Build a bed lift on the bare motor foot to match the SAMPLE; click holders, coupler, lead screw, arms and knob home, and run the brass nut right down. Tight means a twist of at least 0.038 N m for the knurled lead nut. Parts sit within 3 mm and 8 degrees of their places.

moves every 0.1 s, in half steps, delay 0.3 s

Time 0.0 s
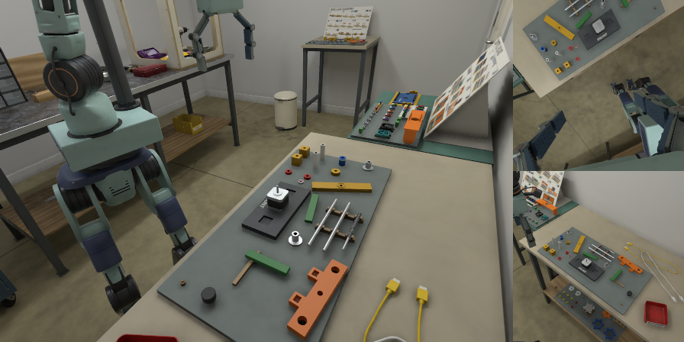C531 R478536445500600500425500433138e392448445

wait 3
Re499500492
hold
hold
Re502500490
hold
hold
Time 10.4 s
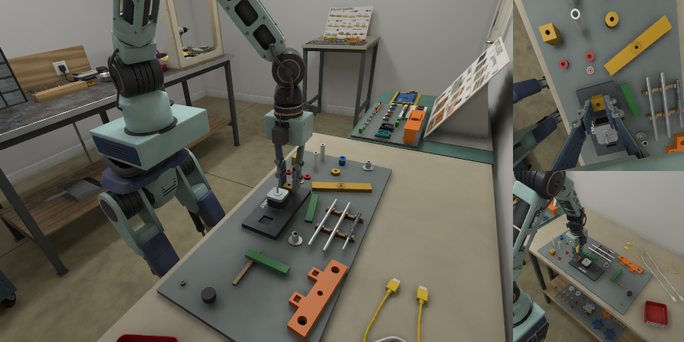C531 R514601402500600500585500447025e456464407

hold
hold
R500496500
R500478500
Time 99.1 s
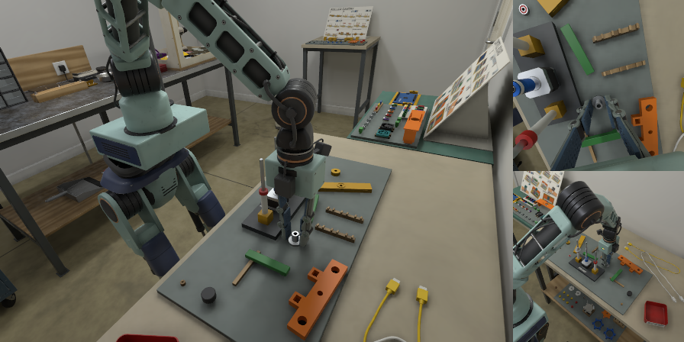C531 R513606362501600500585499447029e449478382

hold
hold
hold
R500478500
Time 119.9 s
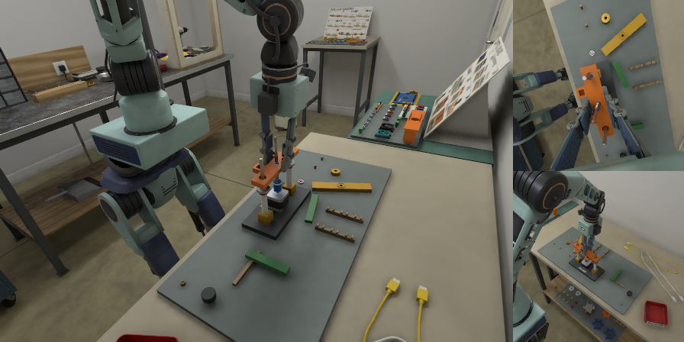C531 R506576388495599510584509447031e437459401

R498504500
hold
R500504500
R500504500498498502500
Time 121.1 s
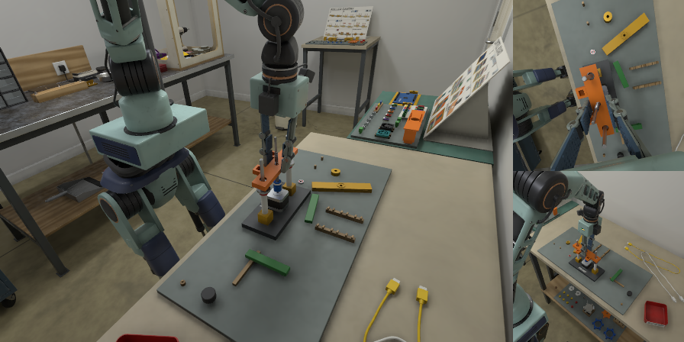C531 R506576388495600508586509450032e437459401

R500500500500506500500
R500500500
R500502500
R498502500500498500500
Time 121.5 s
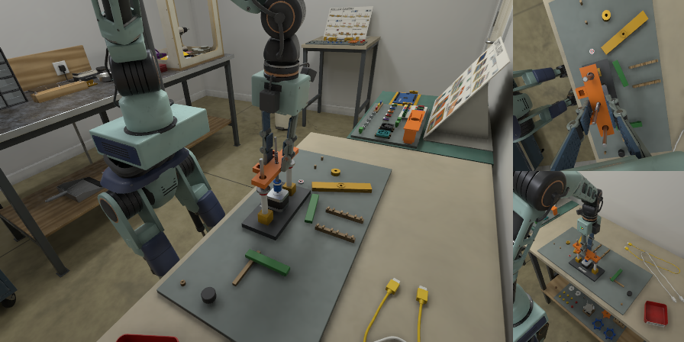C531 R506576388494600506585509448031e438459402

R498502500500496500500
R500502500500496500500
R500502500500496500500
R500504500500496500500
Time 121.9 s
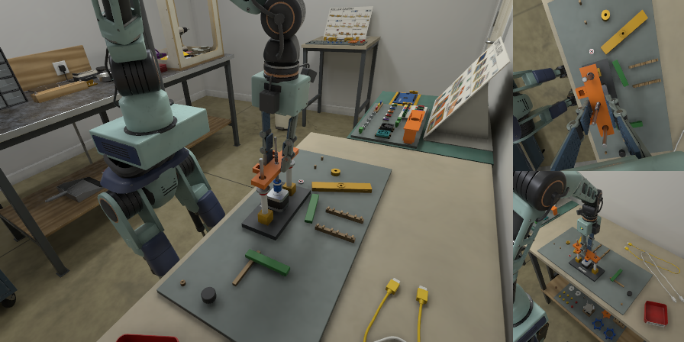C531 R506576388494600506585509448031e438459402

hold
R500504500
hold
hold
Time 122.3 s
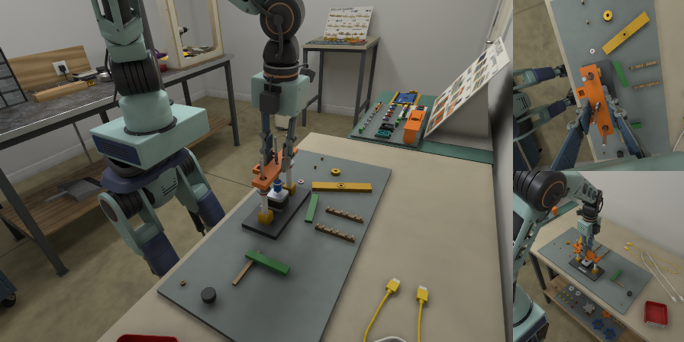C531 R506576388494600507586509450032e438459402

hold
R500496502495500503500
R502494502
R502494502496502501500
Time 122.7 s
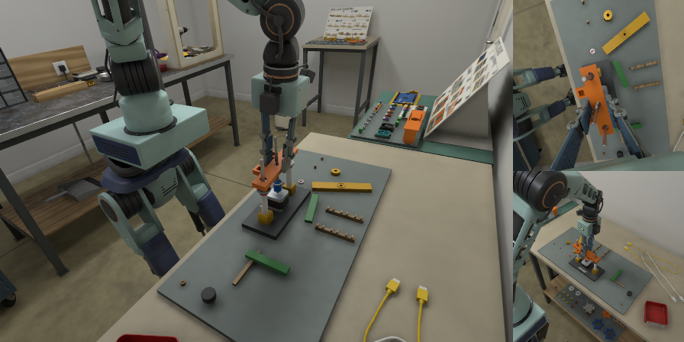C531 R506576388494600507586509450032e438459401

R500498500500504502500
R500500500500504500500
R500500500500504500500
R500500500
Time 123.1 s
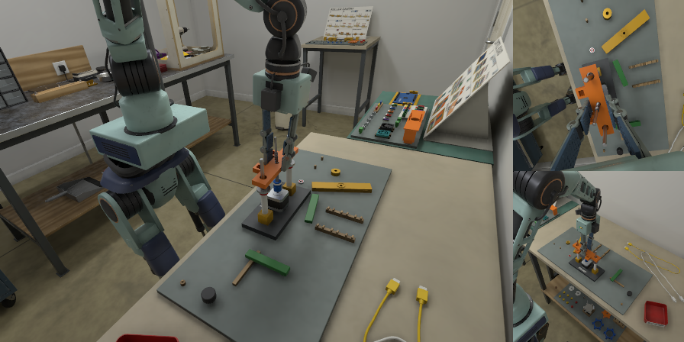C531 R506575389492600504586509449032e439459403

hold
R500502500
R500502500500496500500
R500502500500494500500
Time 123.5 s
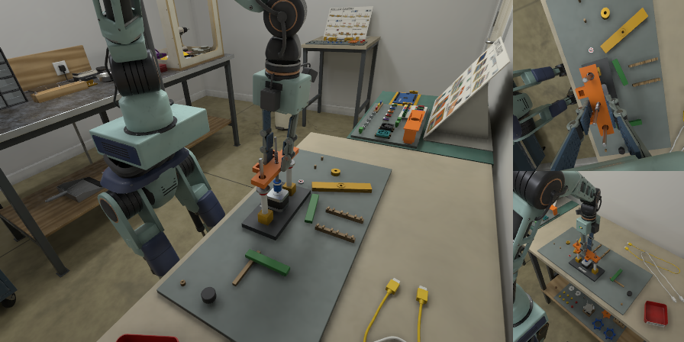C531 R506576389492600504584509447031e439459403

R500502500
R500504500500498500500
hold
hold
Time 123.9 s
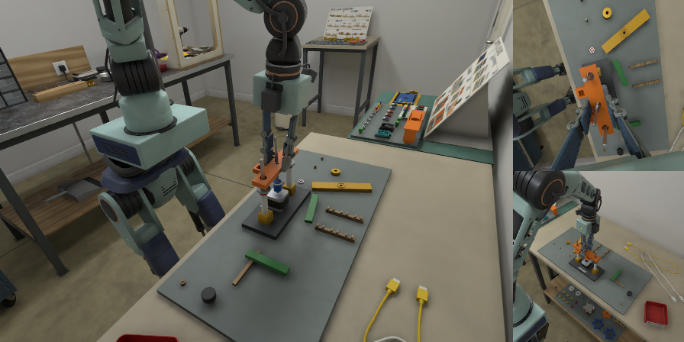C531 R506576389492600504586509449031e439459403

hold
R498498500498500502500
R498494500
R500494500498502502500
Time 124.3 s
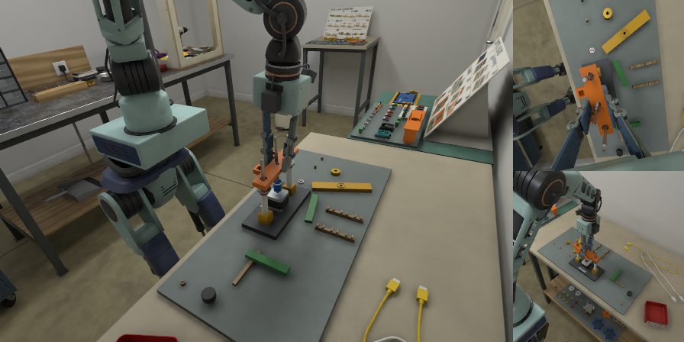C531 R506576389493600505586509450032e439459402

hold
R500500498500504500500
R500502498500506500500
hold
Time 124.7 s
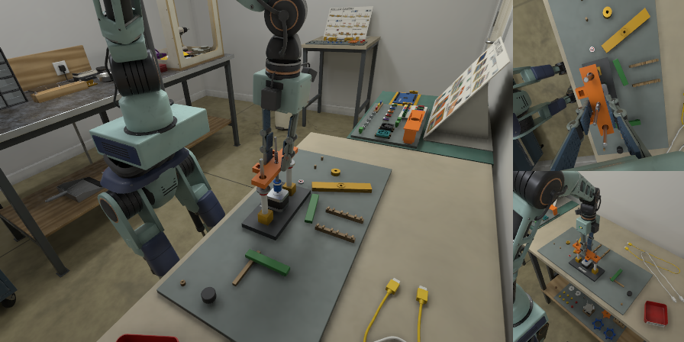C531 R506575389491600503585509449032e439459403

R500502500500500500500
R500502500500498500500
R500502500500496500500
R500500500500494500500
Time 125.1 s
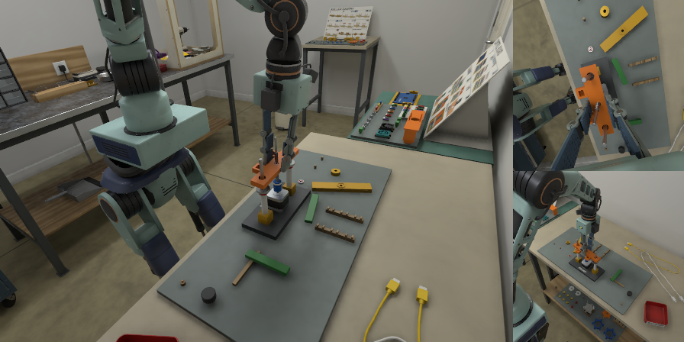C531 R506576388491600504584509447031e440459403

R500500500
R500502500500498500500
R500504500
hold
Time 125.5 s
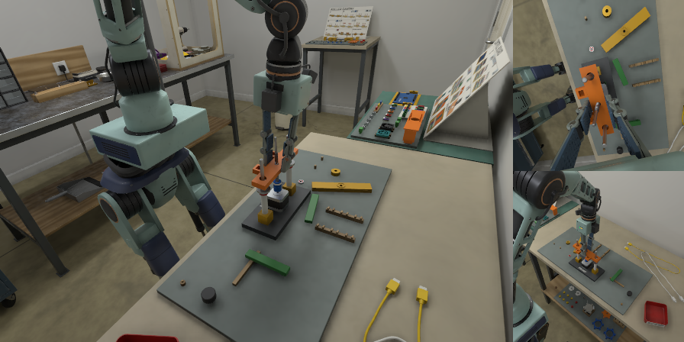C531 R506576388491600503586509449031e440459403

hold
hold
R498500502495500495500
R498500502491502493500
R497506504489502492500
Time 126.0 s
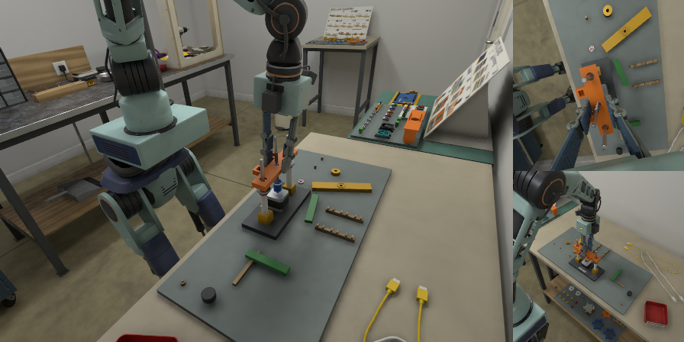C531 R506577388491600503586509450031e440459403

R500516502493502493500
R500518500495502495500
R500516500
R500510502
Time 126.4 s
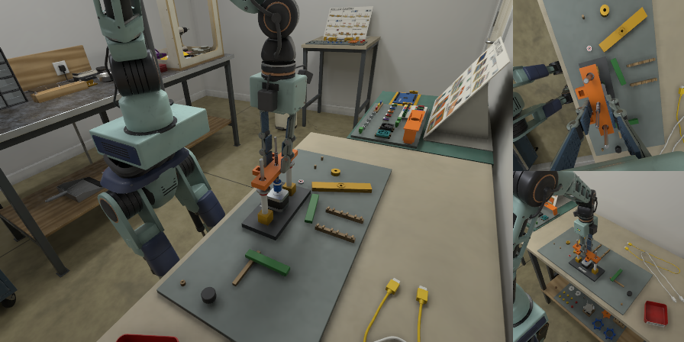C531 R506578389496600497586501449032e438457407

hold
hold
hold
R500502500
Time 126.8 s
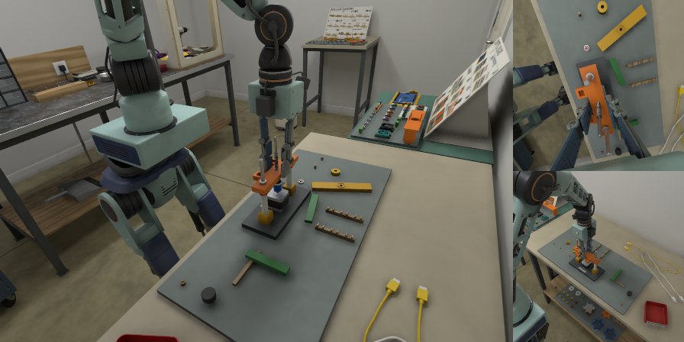C531 R506580389498600495585499448032e439457407

R500500500500500500515
R500500500500500500507
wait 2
R500496500
R500478502
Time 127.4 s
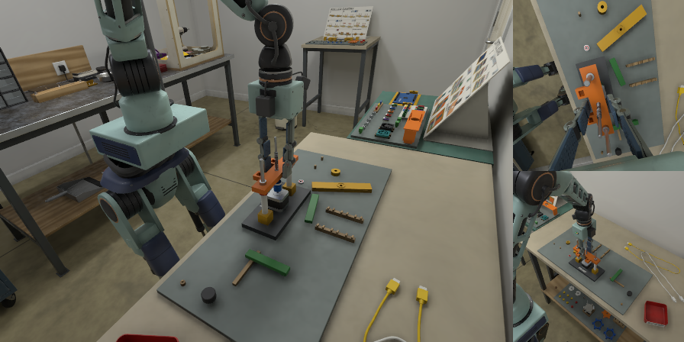C531 R506580389498600495585499448039e439457407

R502454502
R501430504
R505416507
R523420522502494500500
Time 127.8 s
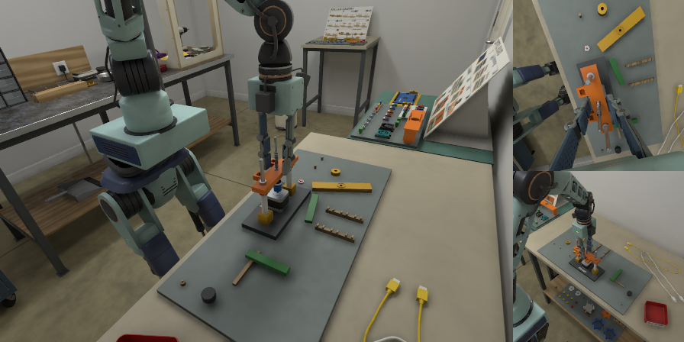C531 R506577389498600495585499448039e438456408

R547434538502490500500
R567462553502486500500
R577488563504482501500
R581502567504480499500e554528464
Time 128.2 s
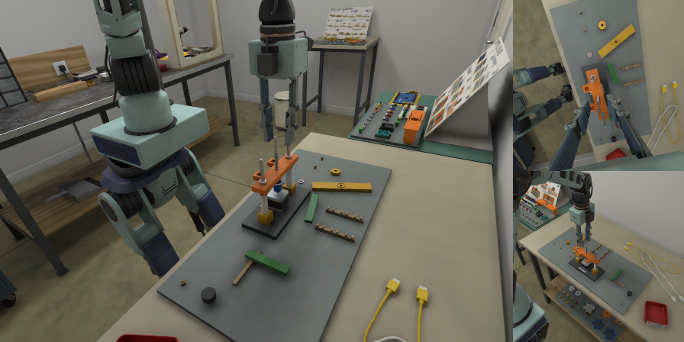C531 R509560392499600496587499450039e433452416

R581506567504480499500
R577508565502482498500
R579514567503482496500
R575530562503484496500
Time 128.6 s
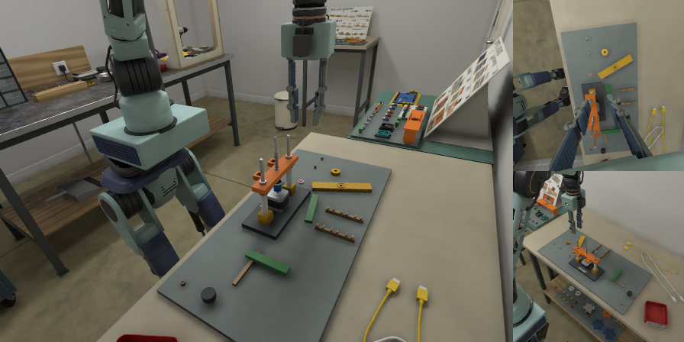C531 R526557406499600498593500462039e442456412

R567548553502486498500
R552570543502488498500
R536588530503492496500
R518596515503496496500
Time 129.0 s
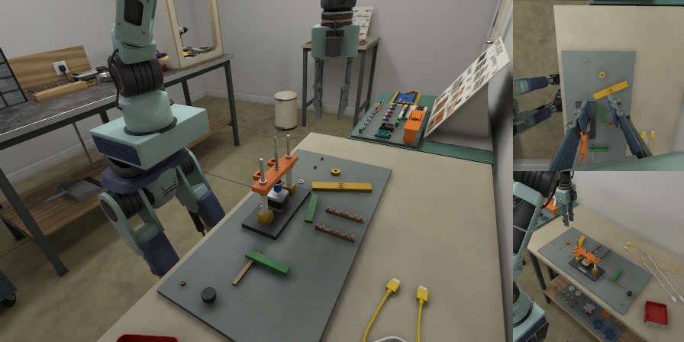C531 R544563421499600499597500475039e461466408

R508600503
R502596500
R500586500
R498568500e522530487
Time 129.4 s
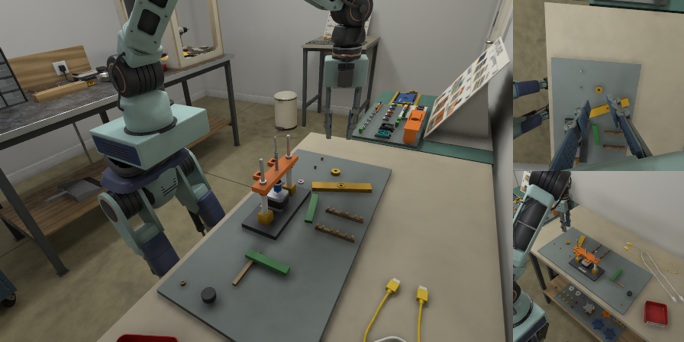C531 R549581426500600501598500479039e470473407

R498548500
R498524498
R500508500
R500500500
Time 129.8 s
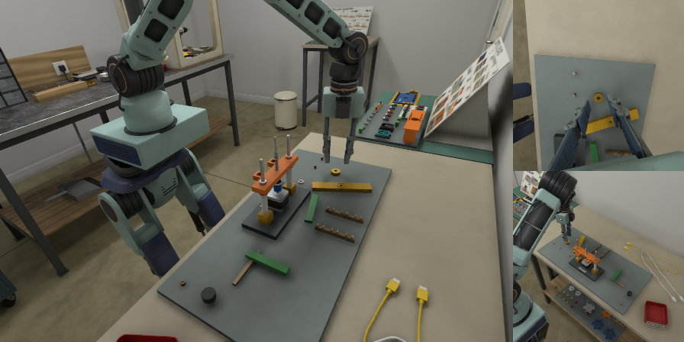C531 R549598426500600501598500479039e477481404

hold
R500502500
R500514500500498500500
R500528500
R500530500
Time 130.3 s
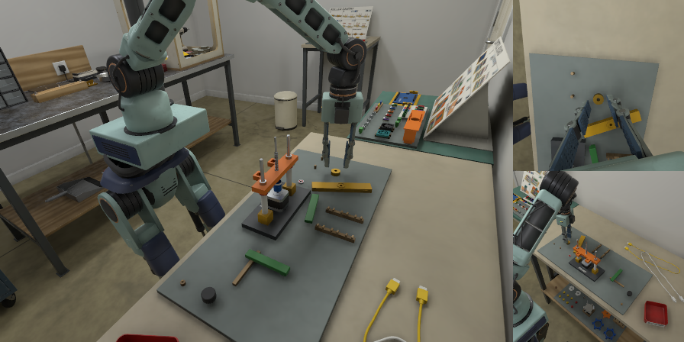C531 R549600426501600501598499479039e478482404

R500524502
hold
R500502500
hold
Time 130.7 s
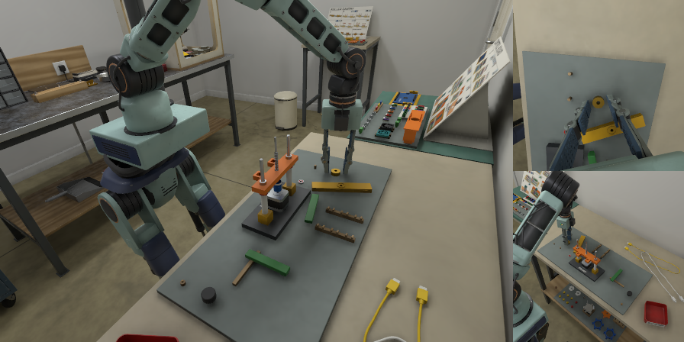C531 R549606426501600501598500480039e479484403

R500500500500500500461
hold
hold
hold
hold
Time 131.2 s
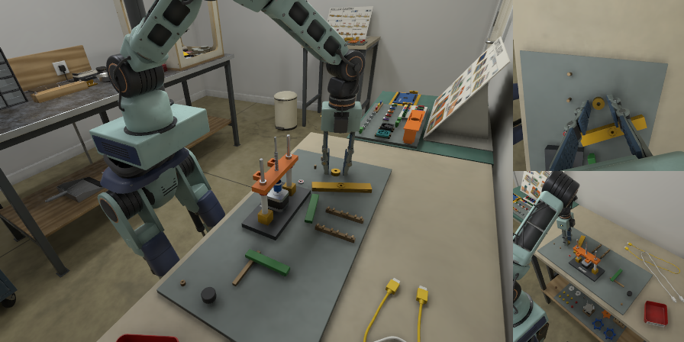C531 R549607426501600501598499480037e480485404

hold
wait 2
R500478500
R500452500
R498426498
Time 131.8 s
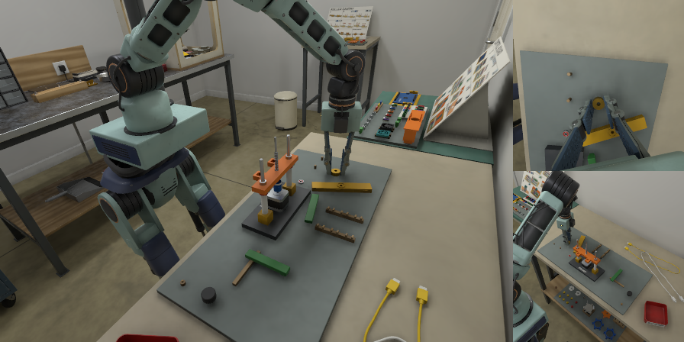C531 R549607426501600501598499480025e480485404

R498408500
R496392497
R489384492
R470388473500496502500
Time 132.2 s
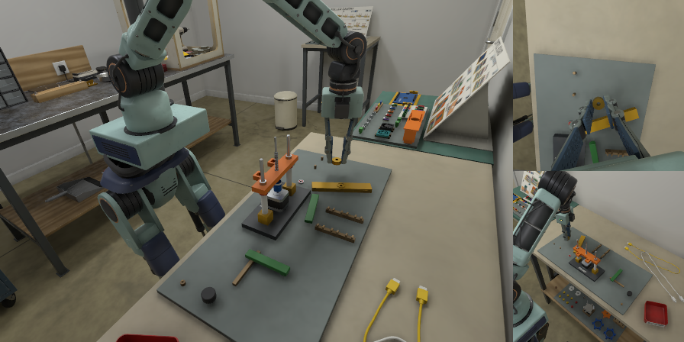C531 R549595426501600501598499480025e476480404

R450402458500494502500e428452495
R432424441500492502500e416454493
R418444429500490502500e409456498
R410456425502490502500
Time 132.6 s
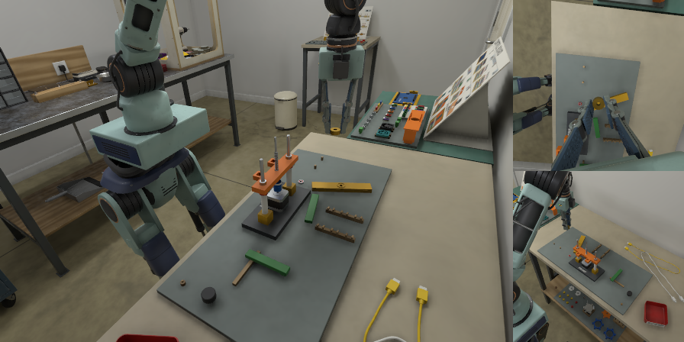C531 R544570422501600500598499482025e465469407

R409458423502490502500
R409460423500490502500
R414464428500490502500
R425476436500490502500
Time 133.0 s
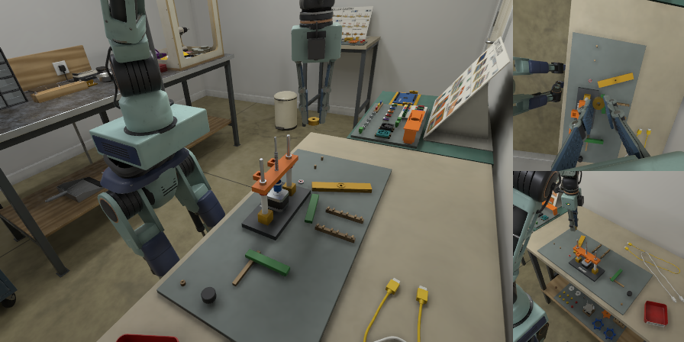C531 R524556404502600501599498490025e440457408

R439492448499492504500
R464512468
R484526487
R497520495500500500500
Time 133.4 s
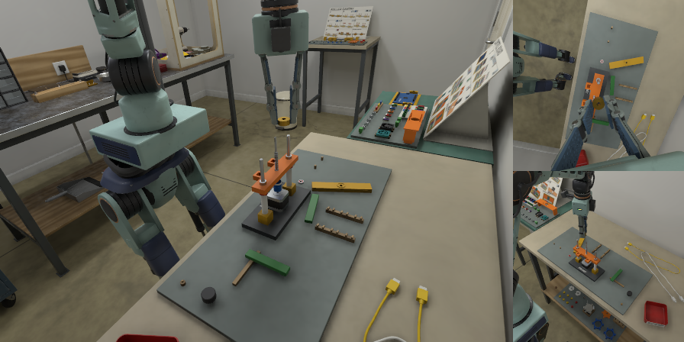C531 R509551392502600500600498496025e429452414

hold
hold
hold
R500506502
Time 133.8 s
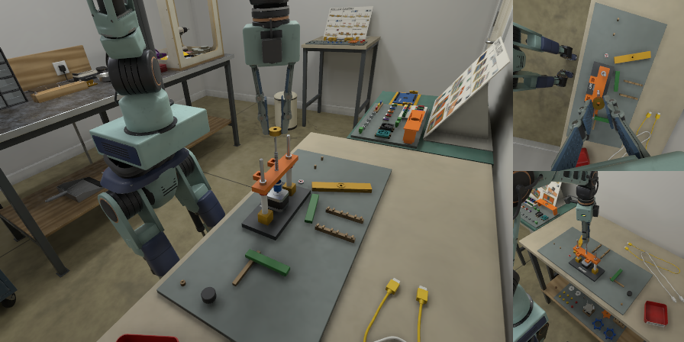C531 R506555389501600500600499497025e427452414

R500510500
R500510500
R500508500
R500508500
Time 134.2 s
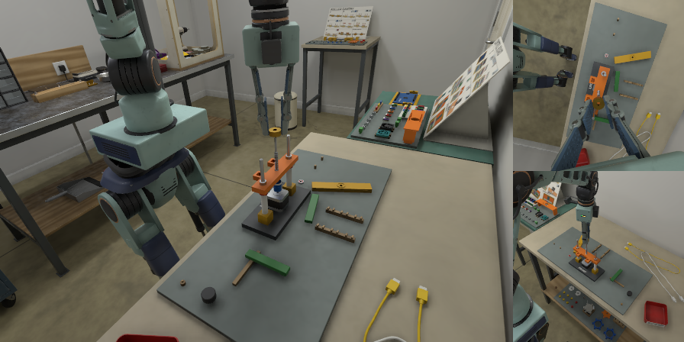C531 R506556389501600500600499497025e428452413

R500510500
hold
hold
hold
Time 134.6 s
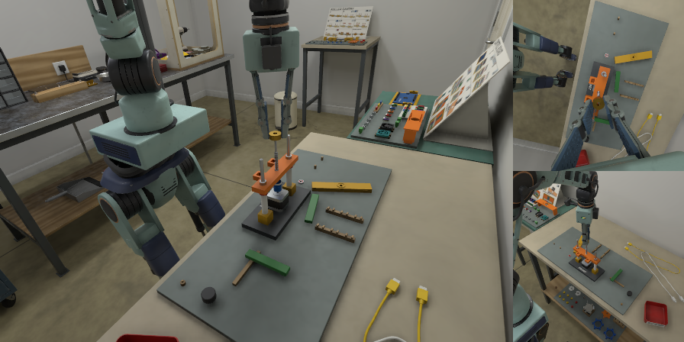C531 R506557389501600500600499497025e428452413

R500520500
R500538498
R500542498
R500530500500506500500
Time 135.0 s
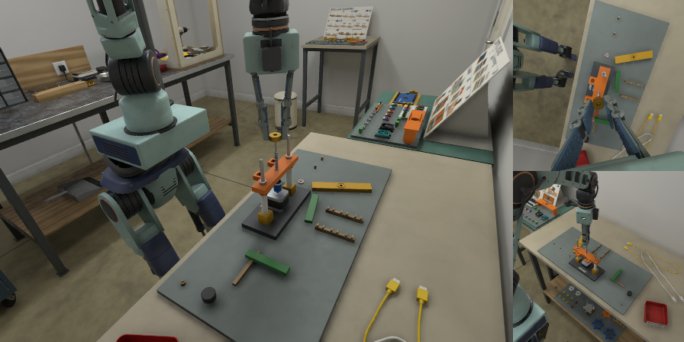C531 R506560389501600500600499497025e428453411

R500518502500536500500
R500506500500568500500
R500500500500592500500
R500500500500606500500
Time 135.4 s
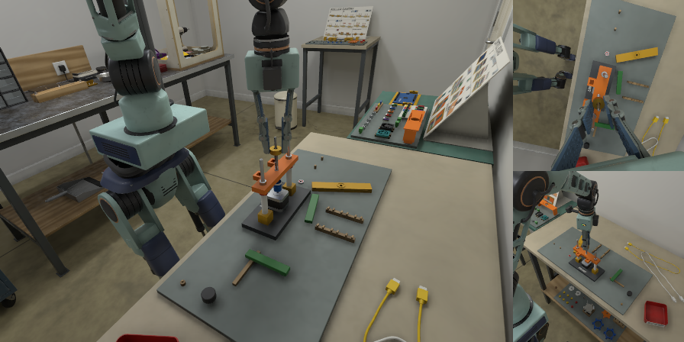C531 R506567389501600501599500486025e431454409

R500500500500612500500e509496520
R500500500500610500500
R500500500500610500500
R500500500500614502500
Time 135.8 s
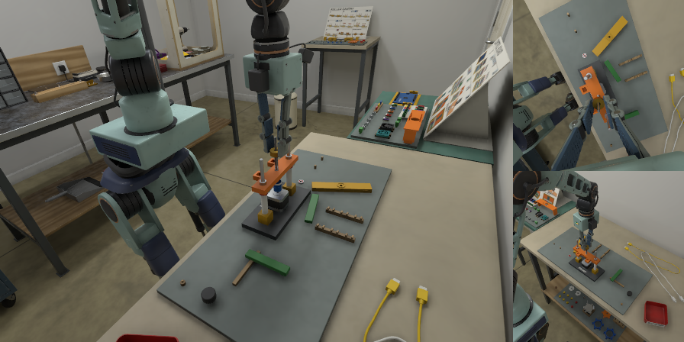C531 R506567389501600501561500421025e433453413

R500500500500612502500
R500500500500612500500
R498500500500612500500
R500500500500614500500
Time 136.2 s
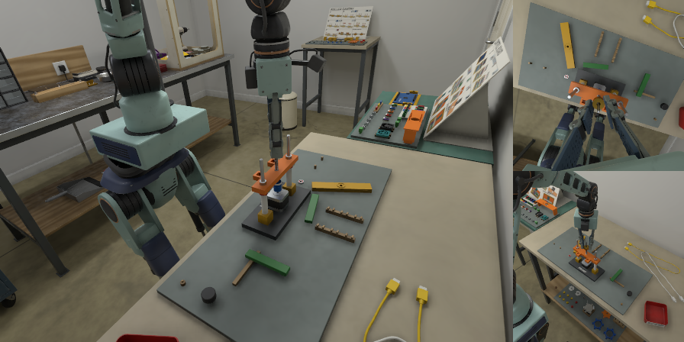C531 R506567389501600500493500400025e435453416

R500500500500612500500
R500500500500612500500
R498500500500612500500
R498500500500612500500e503498505
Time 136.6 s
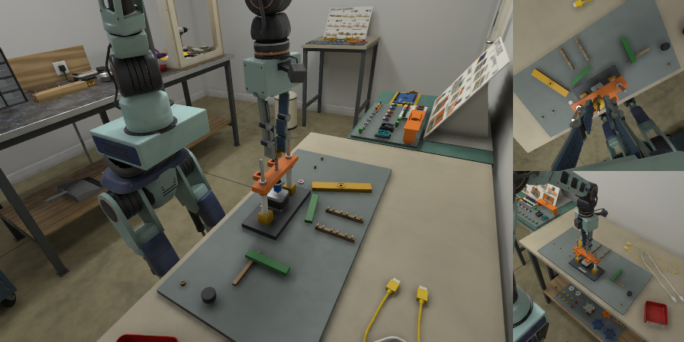C531 R506568389501600500421501439025e437452420

R500500500500612500500
R500500500500610500500
R500500502500610502500
R500500502500610500500
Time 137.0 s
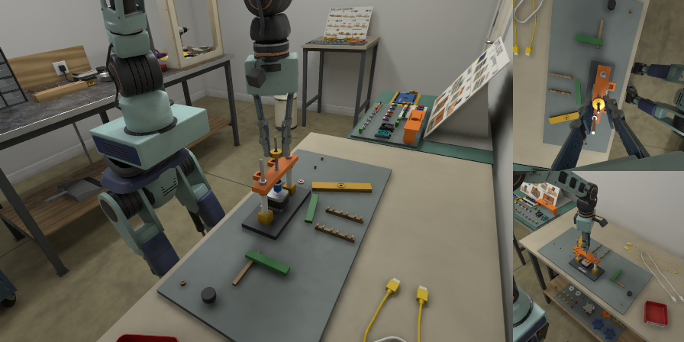C531 R506568388501600500402501520025e438452422

R498500502500600500500
R500500500500584500500
R500498500500550500500
hold
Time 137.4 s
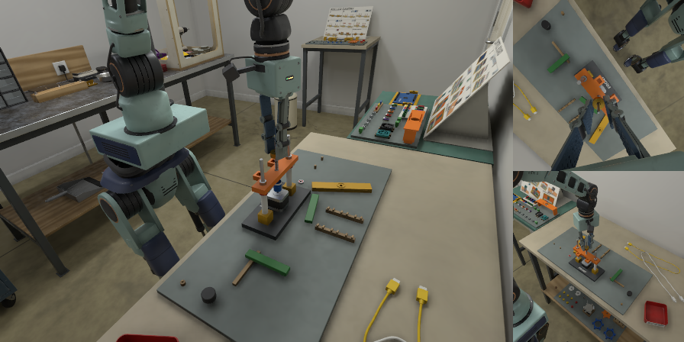C531 R506568389501600500456501590025e439451424

R500498500500502500500
hold
R500498500500500500515
R500498500500500500508
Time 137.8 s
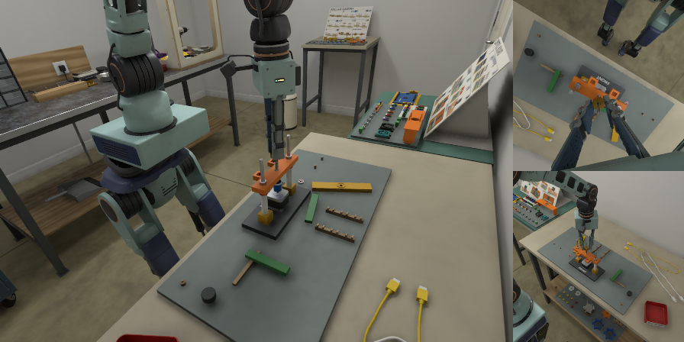C531 R506568389500600500477500597025e440451425

hold
hold
R500502500500494500500
R500502502500464500500
R500500502500428500500
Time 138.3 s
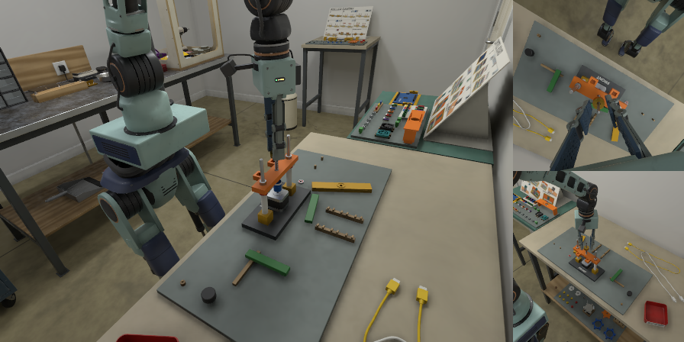C531 R506568389500600500477500597033e440451425

R500500500500404500500
R500500500500390500500e492502485
R500500498500386500500
R498500498500384500500
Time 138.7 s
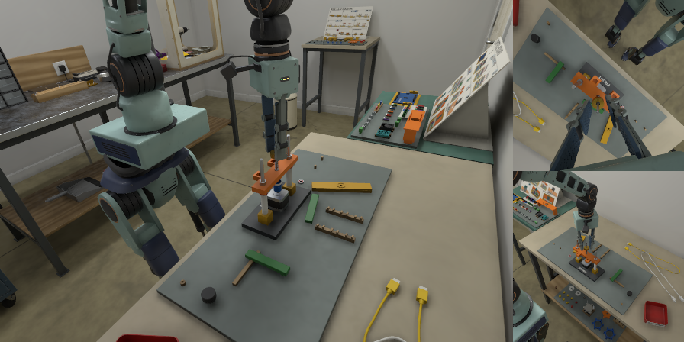C531 R506568389501600500451500587033e440451424

R500500500500384500500
R500500502500384500500
R500500500500382500500
R500500500500382502500
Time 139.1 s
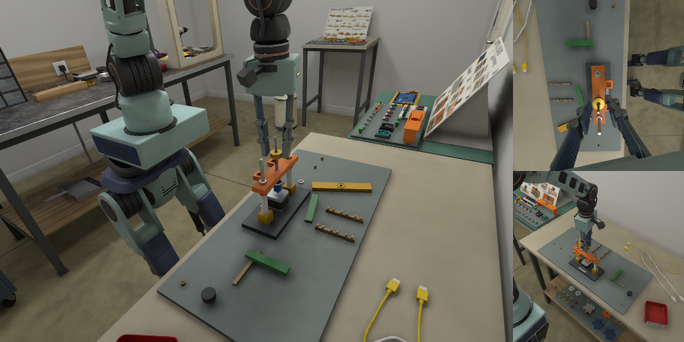C531 R506568389501600500400501510033e438452421

R500500500500384502500
R500500500500384500500e491504480
R500500500502384500500
R500500500502384500500
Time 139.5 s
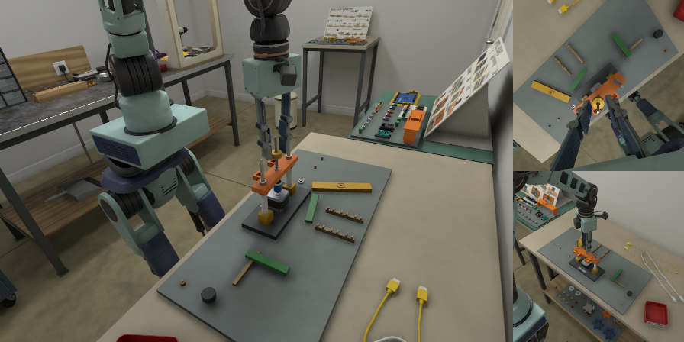C531 R506568389500600500430500428033e437452419

R502500500500384500500
R500500500500384500500
R500500500500384500500
R500500500500386500500e486508475
